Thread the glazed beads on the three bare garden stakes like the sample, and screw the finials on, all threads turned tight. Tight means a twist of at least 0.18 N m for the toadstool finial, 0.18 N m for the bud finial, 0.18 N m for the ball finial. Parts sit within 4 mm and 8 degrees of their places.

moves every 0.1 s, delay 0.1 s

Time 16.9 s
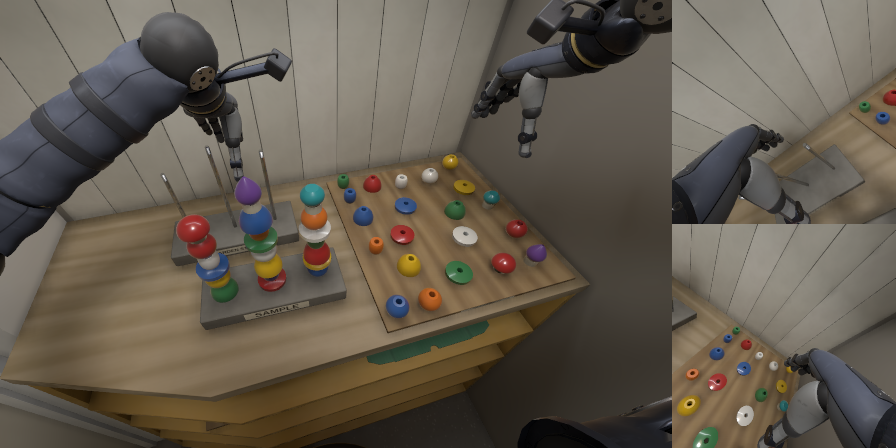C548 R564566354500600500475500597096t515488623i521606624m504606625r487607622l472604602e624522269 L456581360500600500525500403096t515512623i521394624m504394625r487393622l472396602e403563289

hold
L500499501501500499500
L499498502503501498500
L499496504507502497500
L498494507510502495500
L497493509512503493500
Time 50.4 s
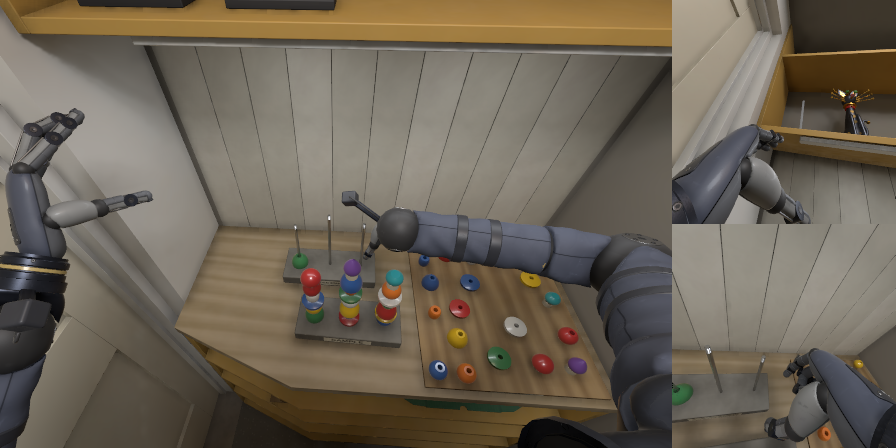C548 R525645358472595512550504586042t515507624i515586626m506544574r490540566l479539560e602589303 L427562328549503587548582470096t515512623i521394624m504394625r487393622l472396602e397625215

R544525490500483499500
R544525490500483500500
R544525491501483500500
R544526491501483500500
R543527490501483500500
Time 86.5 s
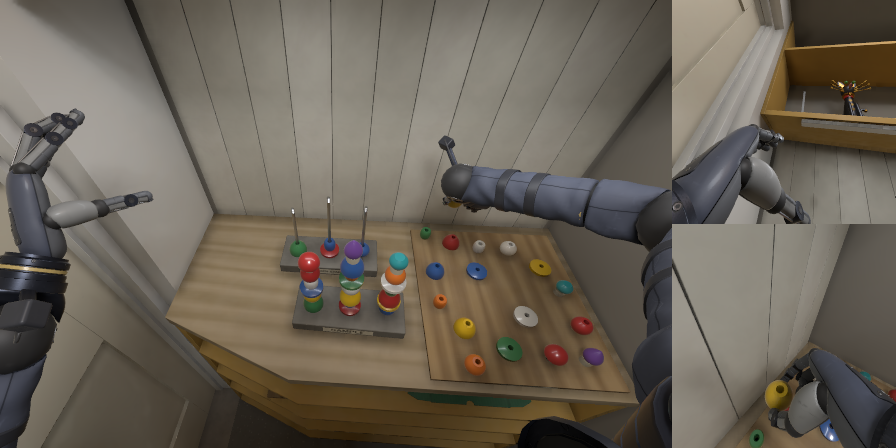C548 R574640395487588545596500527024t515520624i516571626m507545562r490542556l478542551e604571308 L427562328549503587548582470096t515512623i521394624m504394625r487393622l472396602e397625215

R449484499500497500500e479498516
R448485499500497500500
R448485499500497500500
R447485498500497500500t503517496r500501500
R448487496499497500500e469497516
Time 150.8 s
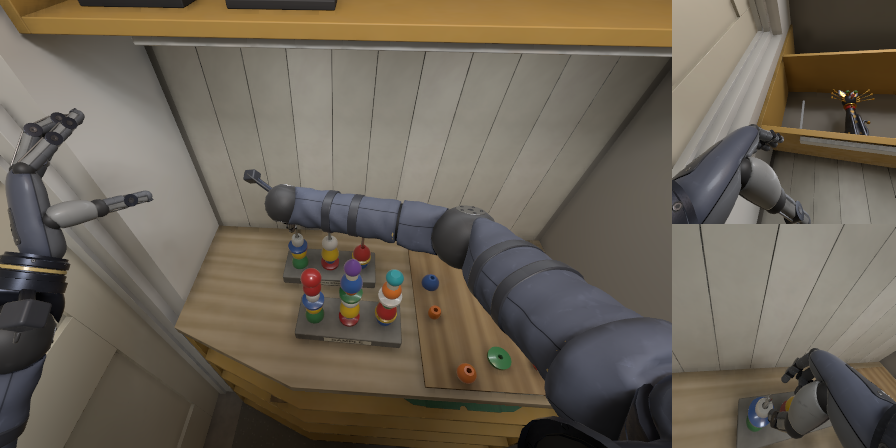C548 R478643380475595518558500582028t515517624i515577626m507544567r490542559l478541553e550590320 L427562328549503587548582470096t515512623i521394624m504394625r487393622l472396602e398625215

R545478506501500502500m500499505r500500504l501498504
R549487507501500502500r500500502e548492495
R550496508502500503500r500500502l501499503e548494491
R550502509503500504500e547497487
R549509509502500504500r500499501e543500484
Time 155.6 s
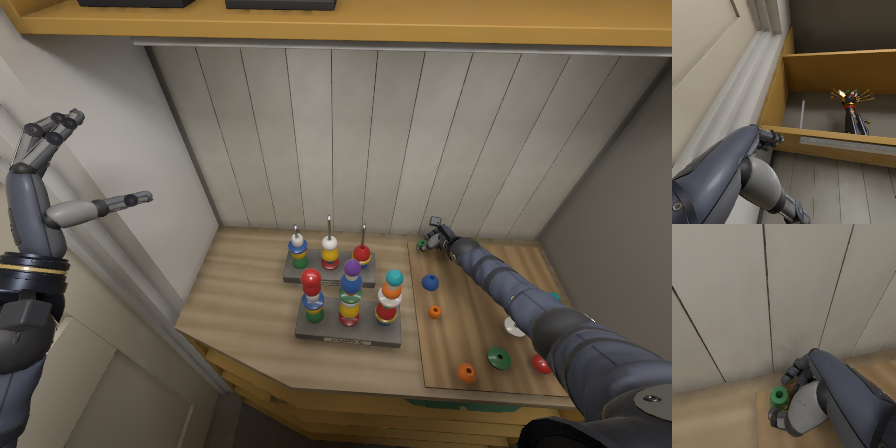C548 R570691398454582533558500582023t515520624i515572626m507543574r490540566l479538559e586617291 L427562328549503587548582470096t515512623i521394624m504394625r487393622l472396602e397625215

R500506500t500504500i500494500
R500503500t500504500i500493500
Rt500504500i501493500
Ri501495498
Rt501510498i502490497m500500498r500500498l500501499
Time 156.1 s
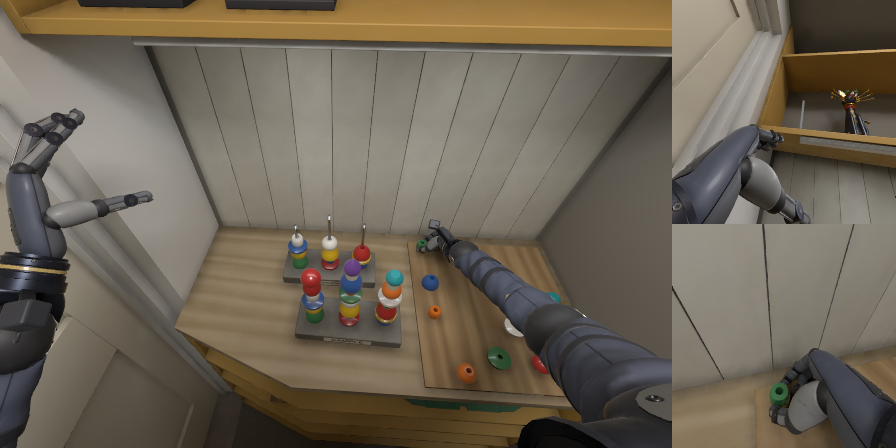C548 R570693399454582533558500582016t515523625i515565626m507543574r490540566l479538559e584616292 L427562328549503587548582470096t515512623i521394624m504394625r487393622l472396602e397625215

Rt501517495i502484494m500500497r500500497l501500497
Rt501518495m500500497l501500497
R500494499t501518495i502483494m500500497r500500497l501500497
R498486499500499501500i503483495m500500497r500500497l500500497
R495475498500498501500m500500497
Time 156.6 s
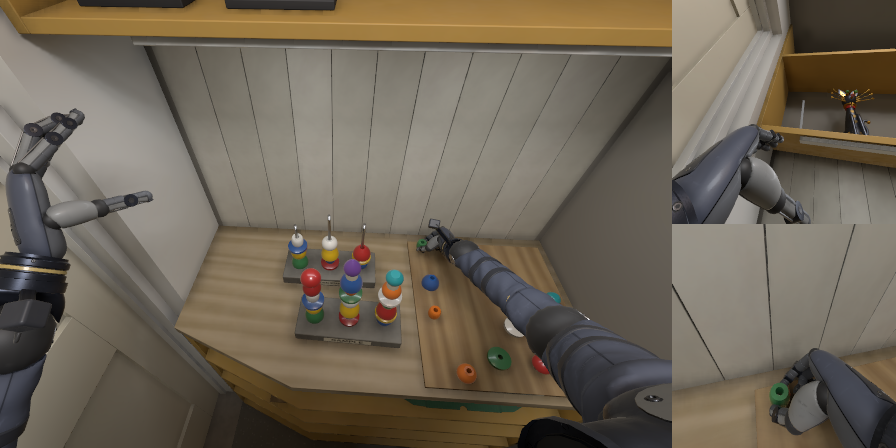C548 R569692398453582533558500582015t515524624i515564625m507543570r490540562l479539556e585617291 L427562328549503587548582470096t515512623i521394624m504394625r487393622l472396602e397625215

R490465496500496500500m500500497r500500497l500500498
R484460492500494500500
R479458491500494500500m500500497r500501497l500501498
R476458490500493500500
R473458489500492501500
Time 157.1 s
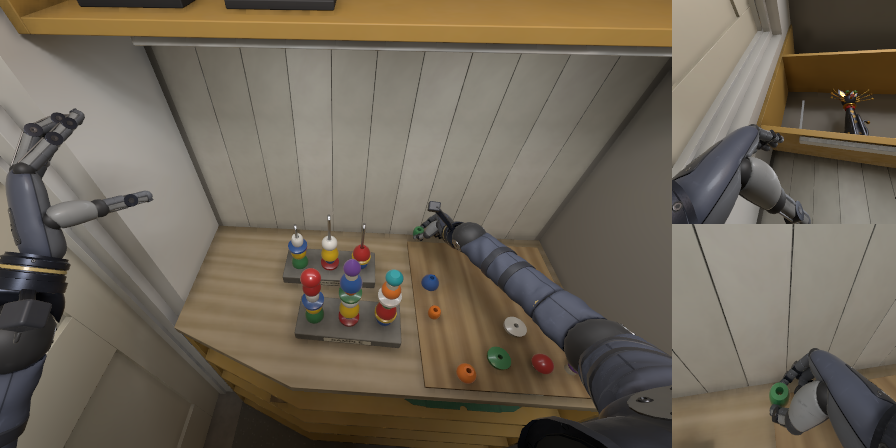C548 R561672395451582529550500586015t515525624i516565626m507544565r491541558l479539552e596615285 L427562328549503587548582470096t515512623i521394624m504394625r487393622l472396602e397625215

R471460488500492501500m500501498r499501499l500501499
R470462488500492500500e511489502
R469463488500492500500
R467465487500492501500t502517496r500501499l500501500
R465468486500492500500
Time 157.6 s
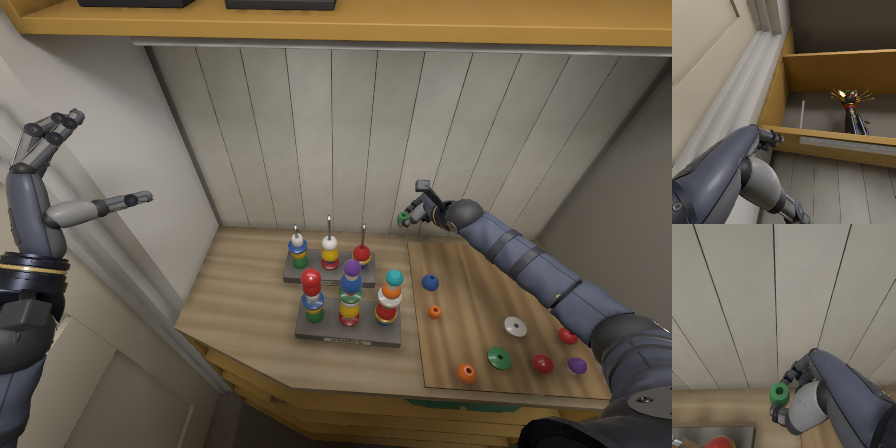C548 R545650388447582521537500593015t515525624i516565626m507545563r490542557l478541551e602610285 L427562328549503587548582470096t515512623i521394624m504394625r487393622l472396602e397625215

R464471486500493500500
R463477486500495501500
R466484486500496500500
R471492488
R477498490e491504504
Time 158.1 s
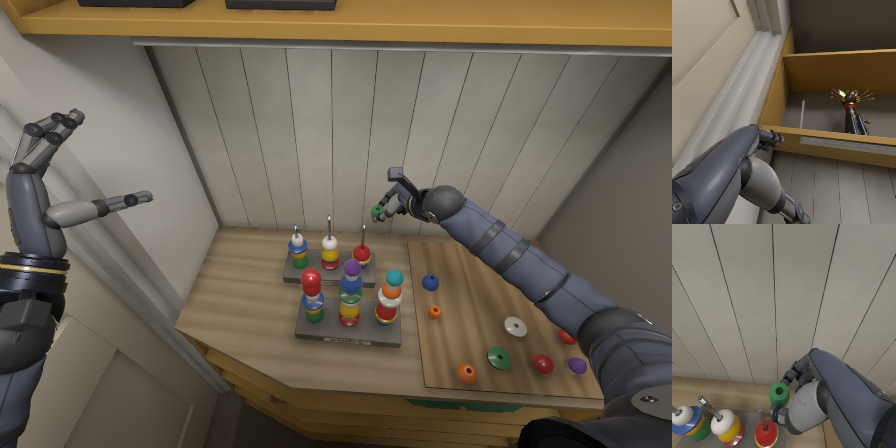C548 R525637380445582516527499596015t515524624i516565626m507545563r490542556l478541551e599610288 L427562328549503587548582470096t515512623i521394624m504394625r487393622l472396602e397625215

R484502493499499501500e494503503
R491502496
hold
hold
R500500500
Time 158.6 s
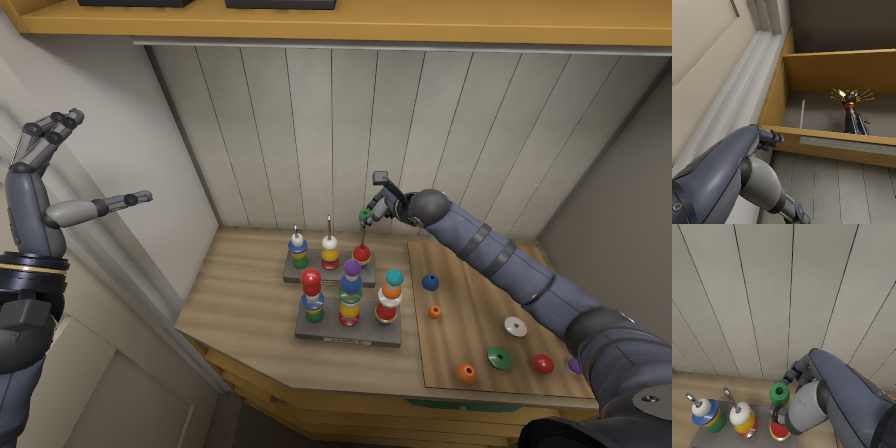C548 R519638377445582515527500596015t515524624i516565626m507545563r490542556l478541551e596612289 L427562328549503587548582470096t515512623i521394624m504394625r487393622l472396602e397625215

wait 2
R500502501
R500506501
R500511500
R500517500
R501525500
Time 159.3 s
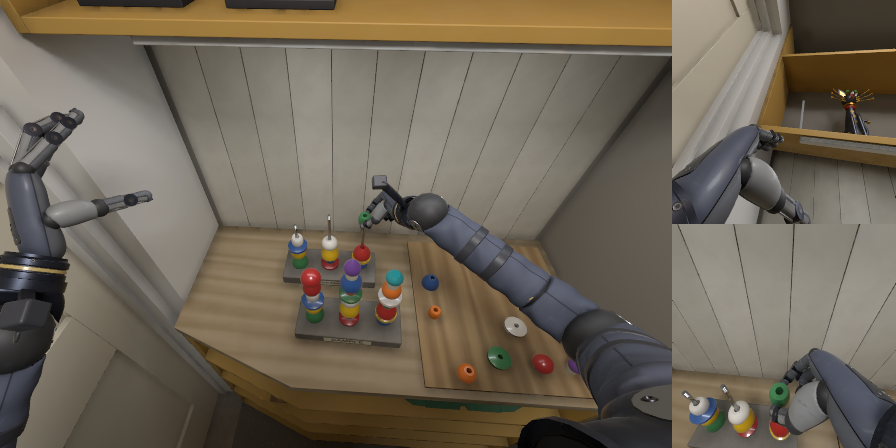C548 R519642378444582515526500596015t515524624i516565626m507545563r490542556l478541551e595613288 L427562328549503587548582470096t515512623i521394624m504394625r487393622l472396602e397625215

R501531500
R500533500t503518496r500501500
R500533500
R500528500
R500522500
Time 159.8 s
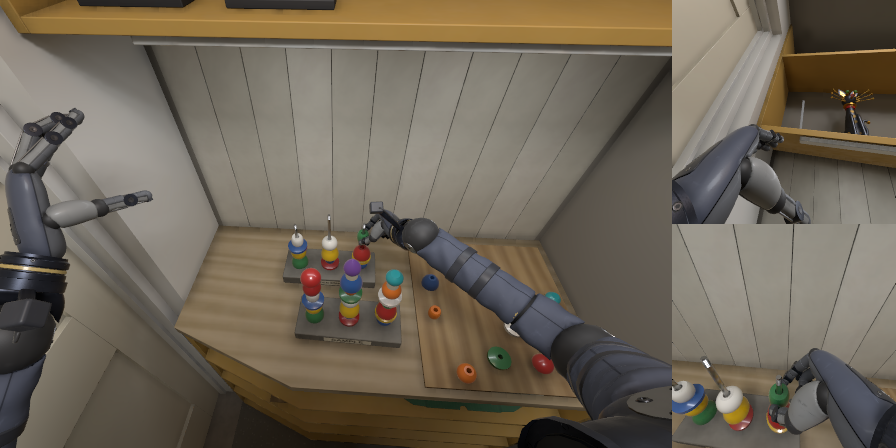C548 R519659378444582515526501596015t516524624i516564625m507545563r490543556l478542551e592618285 L427562328549503587548582470096t515512623i521394624m504394625r487393622l472396602e397625215

R500516500e497502499
R500510500
R500504500
hold
hold
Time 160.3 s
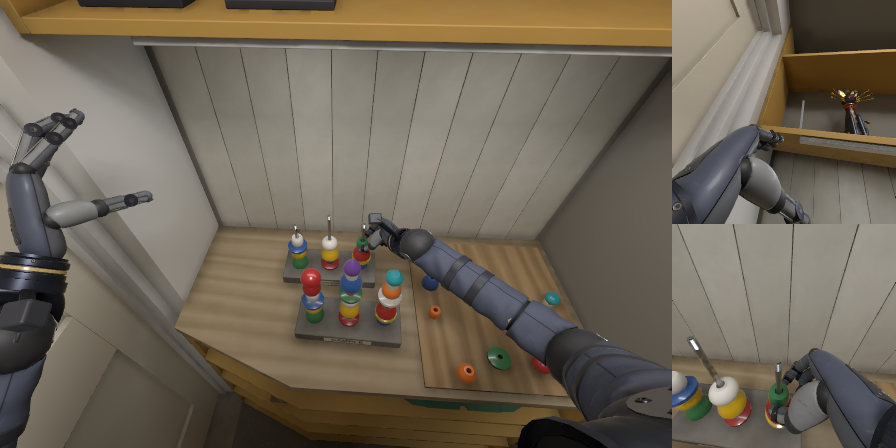C548 R519665378444582515526500596015t517524624i516565626m507545563r490543556l478542551e590619284 L427562328549503587548582470096t515512623i521394624m504394625r487393622l472396602e397625215

hold
Rt500509498i501491498
R501501500t500501500i500500501
R506500498500502499500t500499500i500501500
R514498495500504499500t500497500i500502500
R525496490500506499500t500496500i500503499
R534497486499509498500t499493500i500509500m500499503r500499502l500499501
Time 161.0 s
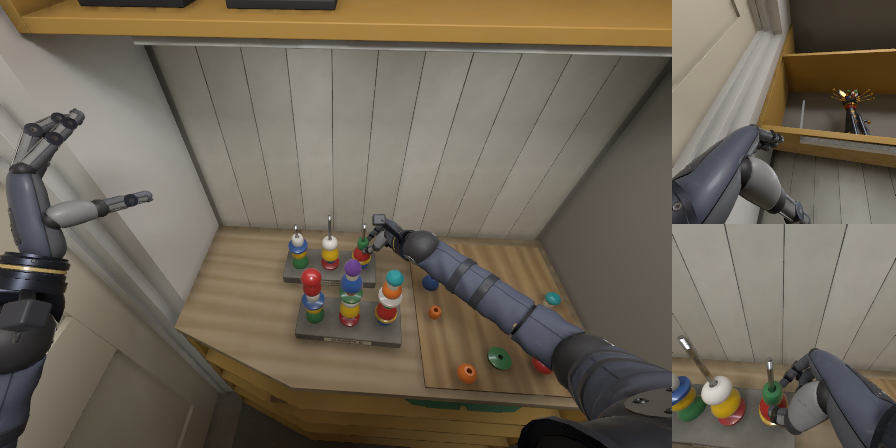C548 R524664376446582517531500595019t517522625i515567626m507545563r490543556l478542551e592620281 L427563328549503587548582470096t515512623i521394624m504394625r487393622l472396602e398625215

R541499482499512497500t499487500i500516500m500500506r500500504l500499504
R545500480499513497500t499491500m500499507r500498506l500499503
R545501480499514497500m499500506r500499503l501499505e522494475
R546502481498515497500m499500505r500500502l501499504
R546503481498516497500r500500502l501499504
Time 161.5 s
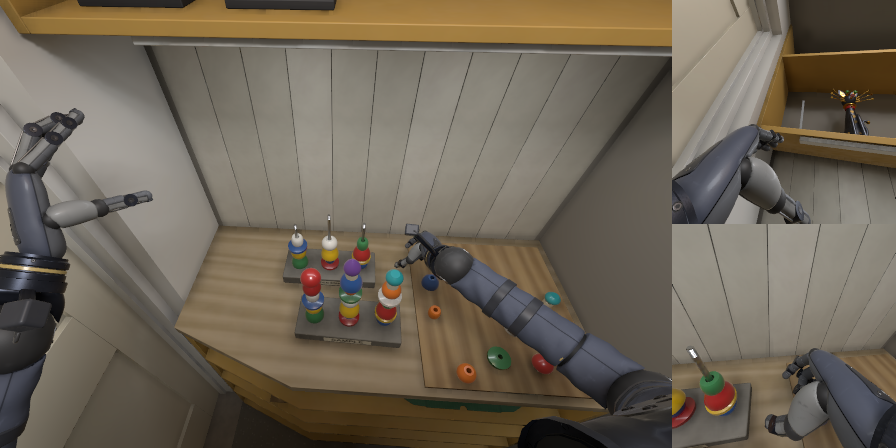C548 R548664366456585528553500585038t515510625i515583626m506543571r490541562l478540556e603618268 L427562328549503587548582470096t515512623i521394624m504394625r487393622l472396602e397625215

R546504480498516497500m500500502l500500502
R545504480497516497500r500500502
R545504480497516497500r500500502l500500501e513491480
R545505480497516497500e513490481
R546505481497517498500r500499501e511491482
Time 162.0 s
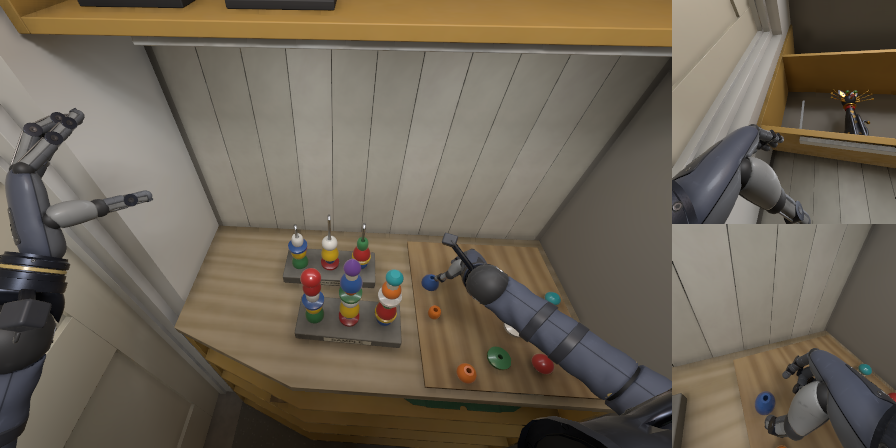C548 R574666355470589535576500565038t516510625i515583626m506544574r490541565l478539559e611614255 L427562328549503587548582470096t515512623i521394624m504394625r487393622l472396602e397625215

R546505481497517498500r500499501
R545505480497516498500
R545506480497516498500
R545506480496516498500e507492488
R545506480496516498500e507491489
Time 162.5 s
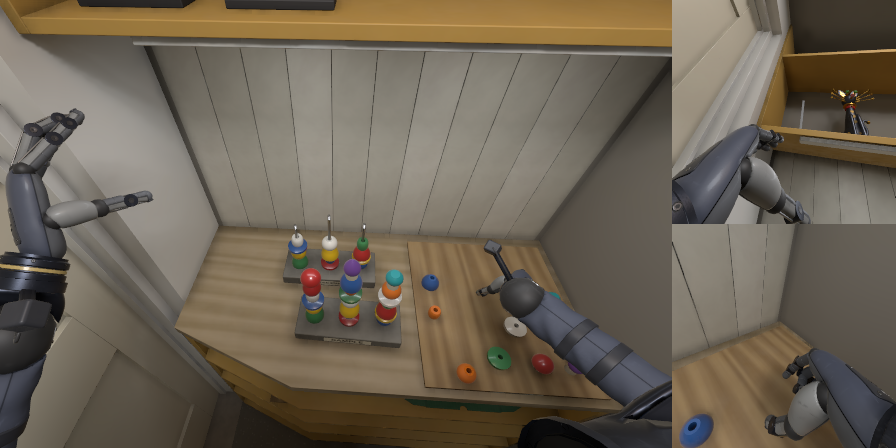C548 R600670344484592537593500538038t515510625i515583626m506544574r490540566l479539560e616610245 L427562328549503587548582470096t515512623i521394624m504394625r487393622l472396602e397625215

R546506481497515498500e505493489
R546507481497515499500e504495490
R546508481496515499500e503495492
R545509481497514499500e502496493
R544511481497513500500e502497494
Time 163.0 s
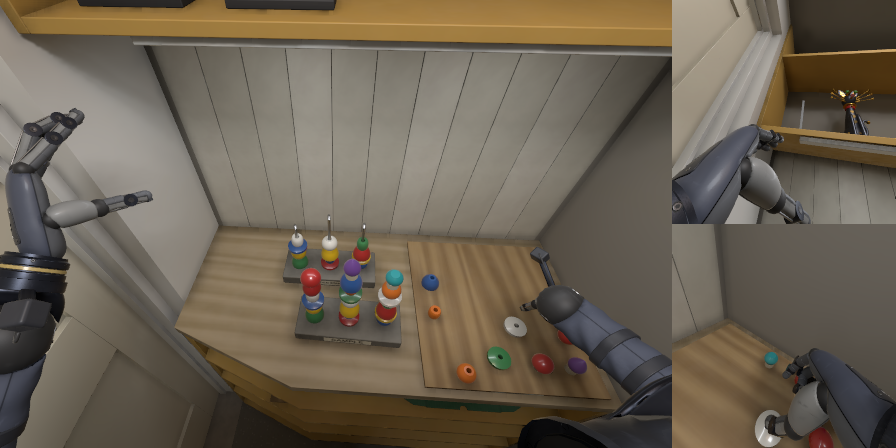C548 R626674333497594533600500510038t515510625i515583626m506544574r490540566l479539560e619606239 L427562328549503587548582470096t515512623i521394624m504394625r487393622l472396602e397625215

R541513483497511500500e501499496
R536514485498509499500e499500499
R527515488498507499500
R518515492499505500500
R509513496
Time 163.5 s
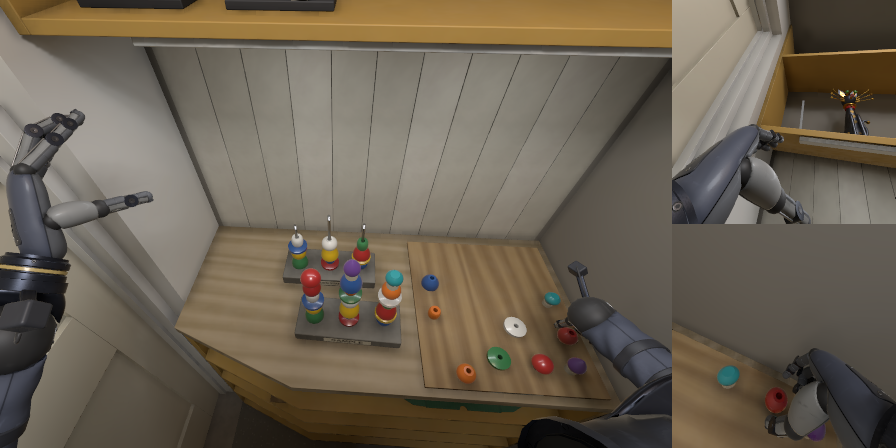C548 R645682325502596529600500492038t515510625i515583626m506544574r490540566l479539560e619605237 L427563328549503587548582470096t515512623i521394624m504394625r487393622l472396602e397625215

R504509498
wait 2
R500500500
hold
R500501500t500503500i500497500
R500505500t500504500
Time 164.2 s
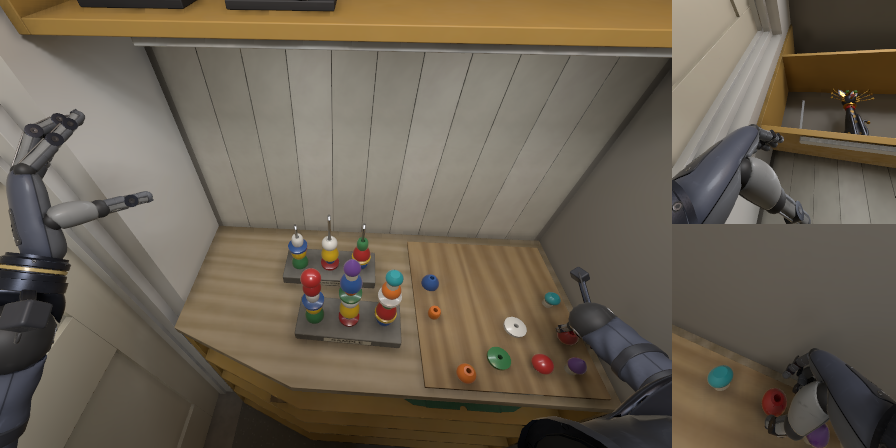C548 R647685324502596529600500491038t515510625i515583626m506544574r490540566l479539560e618607238 L427563328549503587548582470096t515512623i521394624m504394625r487393622l472396602e397625215

R500510500i500496500
R499513500t499504500i499495500
R500514500t499504500i499495500
R500511500i500494500
R500507500t500504500i500493500
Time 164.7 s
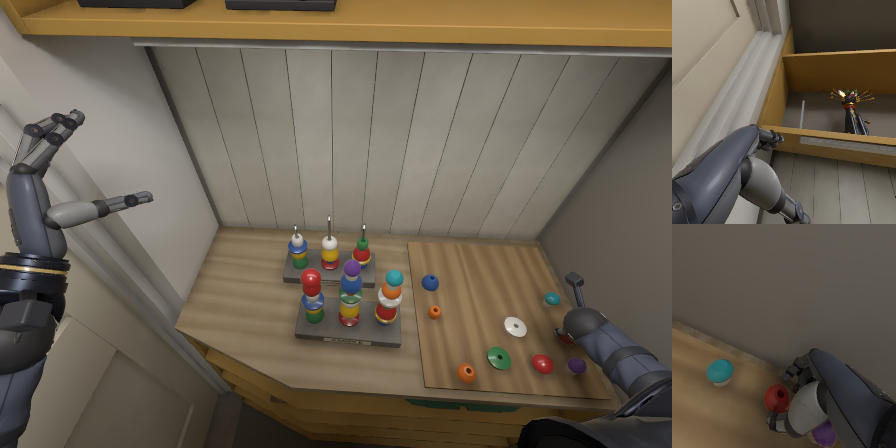C548 R647690324502596529600500491030t515515625i515577626m506544574r490540566l479539560e616610239 L427563328549503587548582470096t515512623i521394624m504394625r487393622l472396602e397625215

R500504500t500504500i500493500
Rt500505500i500493500
Rt500504499i500494499
Rt501511498i502489497m500500498r500500498l500500498
Rt501517496i502483495m500500497r500500497l501500497
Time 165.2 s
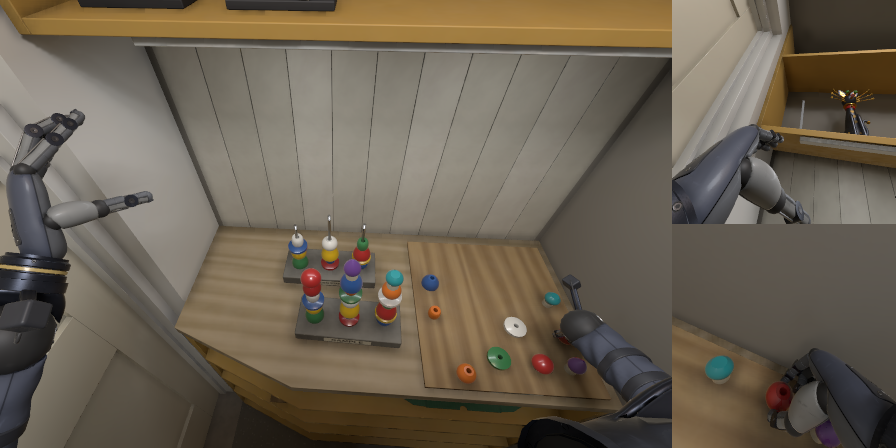C548 R647692324503596529600500491024t515518625i515571626m506544574r490540566l479539560e615611240 L427563328549503587548582470096t515512623i521394624m504394625r487393622l472396602e398625215

R499500500t501519496i502483495m500500497
R496495502t501519496i502482495m500500497r500500497l501501497e504497502
R491489505m500500497r500500497
R480484510m500500497l500500498
R469481514500499500500m500500497r500500497l500500498
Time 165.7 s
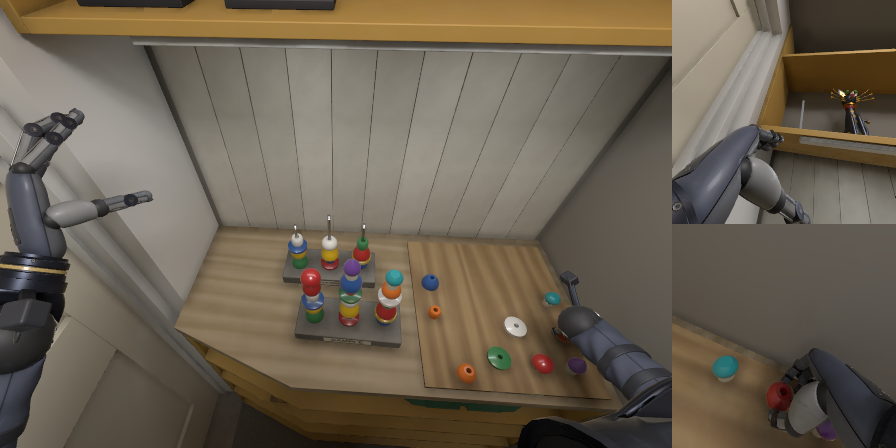C548 R642688326502596529600500491023t515519624i515570625m506544568r490540561l479540555e615610240 L427562328549503587548582470096t515512623i521394624m504394625r487393622l472396602e397625215

R461480517500498500500
R456480518500496500500m500500497r500501497l500501498e495506511
R454481518500495500500e495506513
R454482517500495500500e493507514
R454483516500494500500m500501498r499501499l500501498e491508514
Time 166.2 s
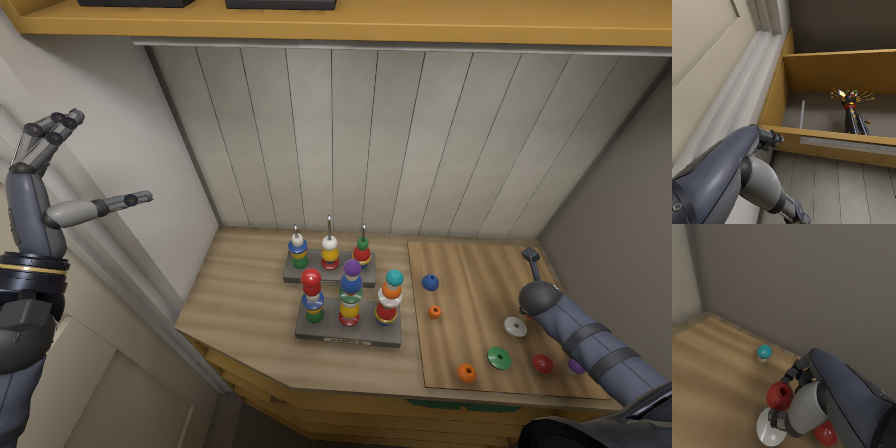C548 R621679335501596530600500497023t515519624i515570625m506544565r491541557l479541552e614613244 L427562328549503587548582470096t515512623i521394624m504394625r487393622l472396602e397625215

R453483515500493500500e491509515
R452482514500492501500
R453482514500491501500r500501499
R453483514500491500500
R452483513500490500500e486508520
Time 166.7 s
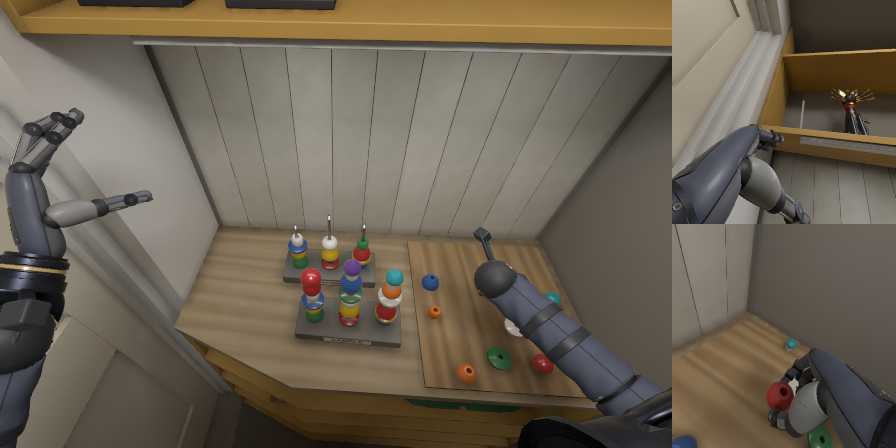C548 R595669343497596529599500512023t515519624i515570625m506545563r490542556l478542551e608618252 L427562328549503587548582470096t515512623i521394624m504394625r487393622l472396602e397625215

R452483512500490500500e486507521
R452483511500490500500e483508521
R452483511500489501500e481508521
R452483511500489501500e480507522
R452483511500489500500e478506523
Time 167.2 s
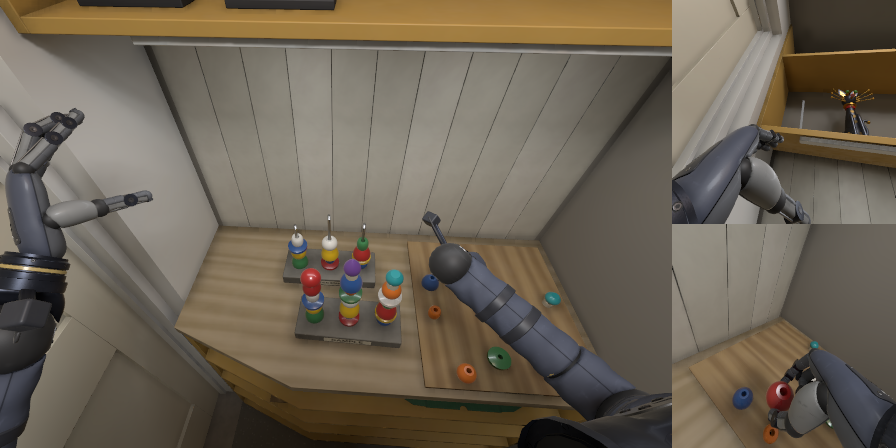C548 R568659350491596528595500531023t515519624i515570625m506545563r490542556l478542551e599623264 L427562328549503587548582470096t515512623i521394624m504394625r487393622l472396602e397625215

R452483511500489500500e476505523
R451484510500489501500e475505523
R451484509500489501500e473504523
R451484509500490500500e472502523
R451484510500490500500
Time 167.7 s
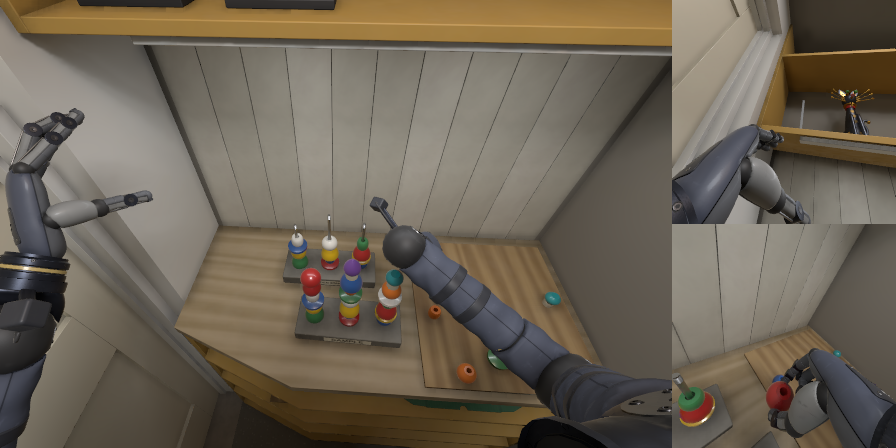C548 R540650355485596525587500550023t515519624i515570625m506545563r490542556l478542551e585626277 L427562328549503587548582470096t515512623i521394624m504394625r487393622l472396602e397625215

R451485510500490500500
R451485510500490500500
R451486510500491501500
R451486511500492501500e467493521
R451487512500492500500e466490521
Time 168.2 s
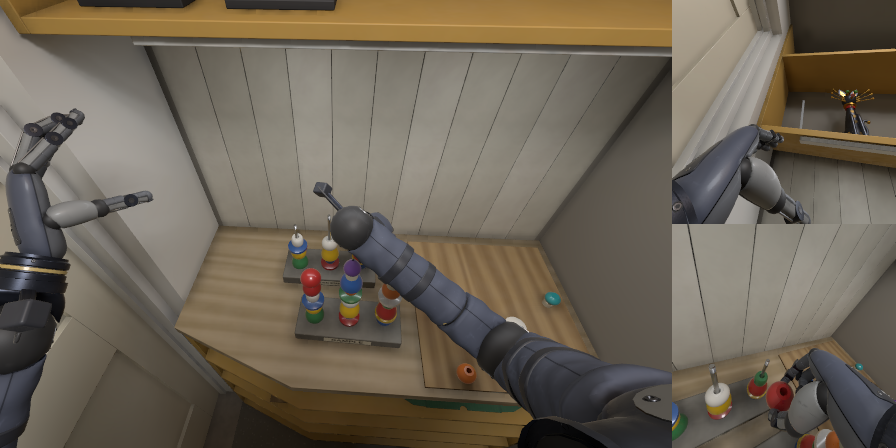C548 R513642361481596522576500565023t515519624i515570625m506545563r490542556l478542551e567625289 L427562328549503587548582470096t515512623i521394624m504394625r487393622l472396602e397625215

R451489513500492500500e464489519
R451491515500493501500e462487516
R452493517500495501500e462485515
R456498520501496500500
R463502522501496500500
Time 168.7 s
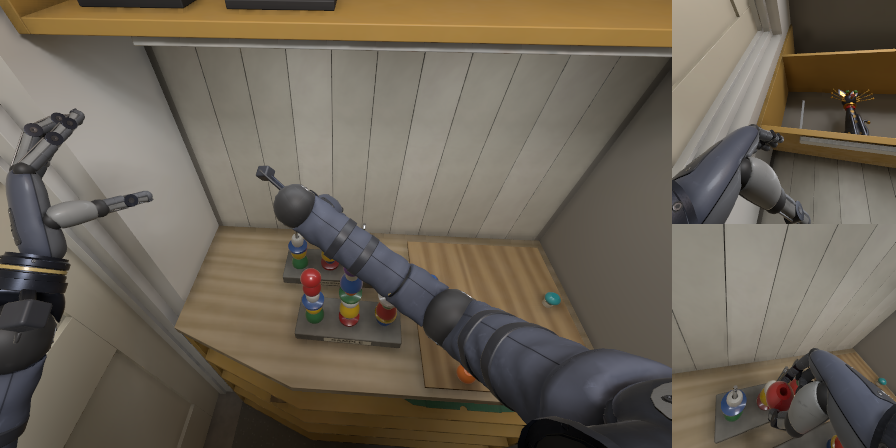C548 R485637370479596519567500574023t515519624i515570625m506545563r490542556l478542551e546618300 L427562328549503587548582470096t515512623i521394624m504394625r487393622l472396602e398625215

R473506521
R483508518500499501500
R493505511
hold
hold
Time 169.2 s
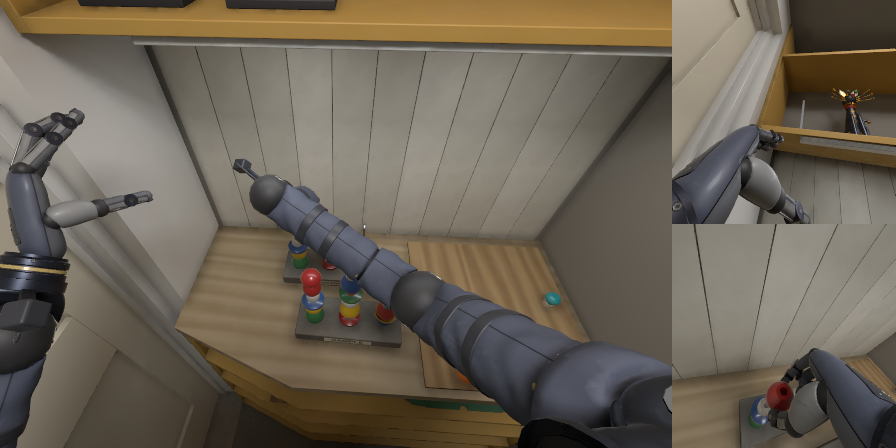C548 R474640379478596519565500576023t515519624i515570625m506545563r490542556l478542551e533611304 L427562328549503587548582470096t515512623i521394624m504394625r487393622l472396602e398625215

hold
hold
hold
R499502503
R498503506
R498502504
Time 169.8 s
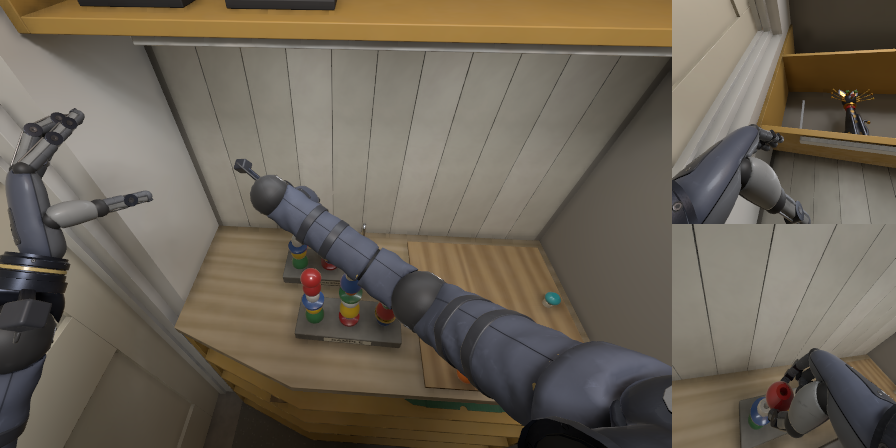C548 R474640379478596519565500576023t515519624i515570625m506545563r490542556l478542551e533611304 L427562328549503587548582470096t515512623i521394624m504394625r487393622l472396602e397625215

hold
hold
hold
R500502501
R500506502
R500512501
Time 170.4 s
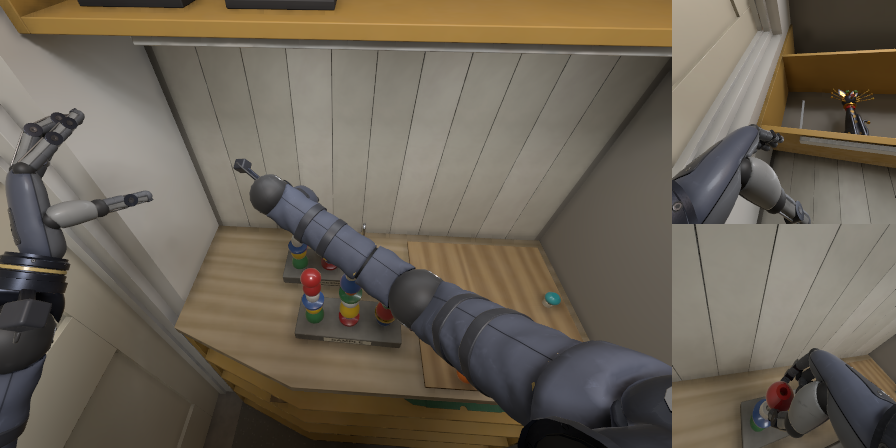C548 R474641381478596519565500576023t515519624i515570625m506545563r490542556l478542551e532610304 L427562328549503587548582470096t515512623i521394624m504394625r487393622l472396602e397625215

R500519500
R500524499
R500525499e503502499
R500520499e505499503
R501513500e504499503
